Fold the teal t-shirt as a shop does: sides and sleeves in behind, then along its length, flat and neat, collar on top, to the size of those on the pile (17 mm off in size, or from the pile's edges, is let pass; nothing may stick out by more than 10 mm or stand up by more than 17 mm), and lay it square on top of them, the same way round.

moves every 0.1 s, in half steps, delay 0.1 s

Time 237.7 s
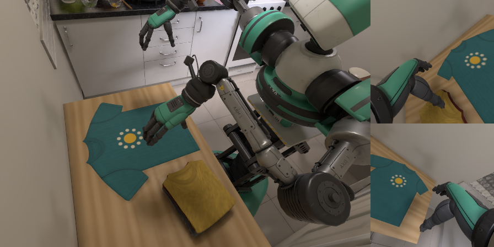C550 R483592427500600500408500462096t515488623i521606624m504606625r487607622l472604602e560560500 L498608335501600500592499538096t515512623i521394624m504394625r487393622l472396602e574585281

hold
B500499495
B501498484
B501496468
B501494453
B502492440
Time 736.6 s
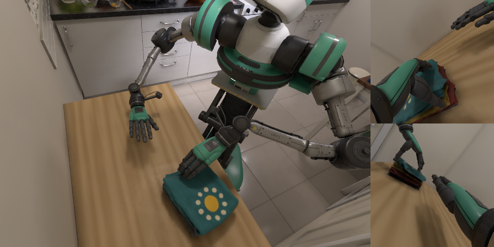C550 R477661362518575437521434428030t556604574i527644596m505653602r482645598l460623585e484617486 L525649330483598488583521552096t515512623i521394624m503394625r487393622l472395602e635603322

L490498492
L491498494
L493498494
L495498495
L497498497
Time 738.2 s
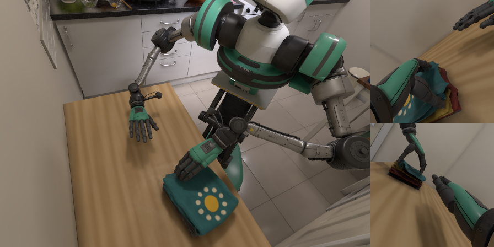C550 R477661362518575437521434428030t556604574i527644596m505653602r482645598l460623585e484617486 L522649329483598489583521552096t515512623i521394624m503394625r487393622l472395602e633603321

L510496508
L512490509
L510484508
L508478508e505484495
L509472506
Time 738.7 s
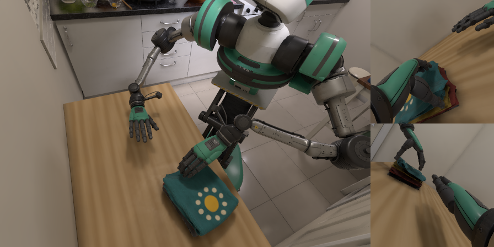C550 R477661362518575437521434428030t556604574i527644596m505653602r482645598l460623585e484617486 L525646331481598489583522552096t515512623i521394624m503394625r487393622l472395602e636602322

L508468502500500498500
L507468497501500496500
L506464493503500495500
L506460491506500493500
L507458487506500491500
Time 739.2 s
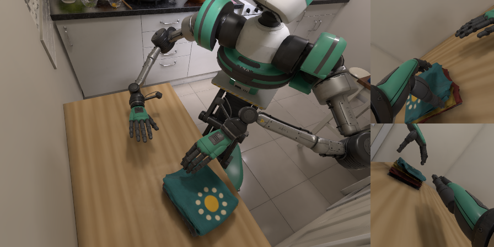C550 R477661362518575437521434428030t556604574i527644596m505653602r482645598l460623585e484617486 L527638330484598491583518552096t515512623i521394624m503394625r487393622l472395602e637598320

L508458483507500489500
L508458483507500489500
L506458483507500489500
L508458483507500489500
L508458481507502489500
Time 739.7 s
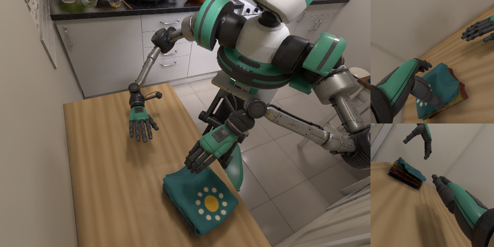C550 R477661362518575437521434428030t556604574i527644596m505653602r482645598l460623585e484617486 L529627326494600497585507553096t515512623i521394624m503394625r487393622l472395602e636591318

L509460477507502489500e497470493
L510460475507502489500
L510458474507502487500
L510458472507502487500
L511458470507504487500
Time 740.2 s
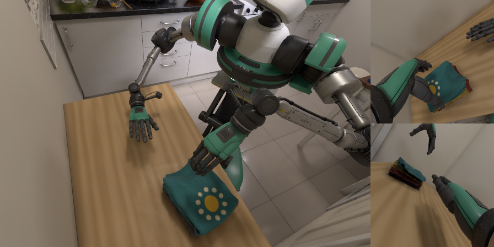C550 R477661362518575437521434428030t556604574i527644596m505653602r482645598l460623585e484617486 L532616320505600503586495551096t515512623i521394624m503394625r487393622l472395602e634584316

L511460468507504485500
L512458466507504485500
L514458466509504486500
L514458464509506486500
L515458462508506483500
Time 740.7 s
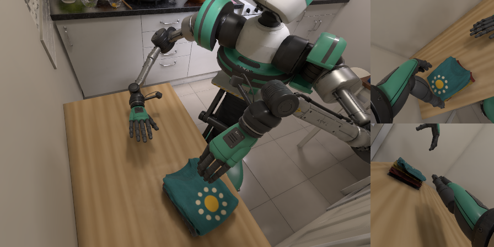C550 R477661362518575437521434428030t556604574i527644596m505653602r482645598l460623585e484617486 L536605311518598510586480547096t515512623i521394624m503394625r487393622l472395602e630579315

L515458458508506483500
L513460462509506486500
L508476475506504491500
hold
L502498500
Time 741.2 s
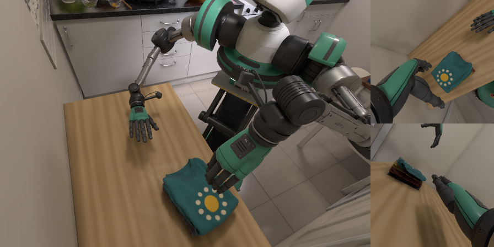C550 R477661362518575437521434428030t556604574i527644596m505653602r482645598l460623585e484617486 L539596303530594515585466541096t515512623i521394624m503394625r487393622l472395602e624573315

hold
hold
hold
hold
hold
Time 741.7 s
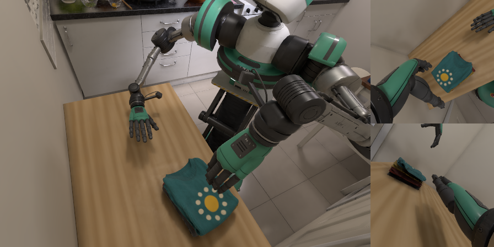C550 R477661362518575437521434428030t556604574i527644596m505653602r482645598l460623585e484617486 L539596303530594515585467541096t515512623i521394624m503394625r487393622l472395602e624573315

L500500500
hold
hold
hold
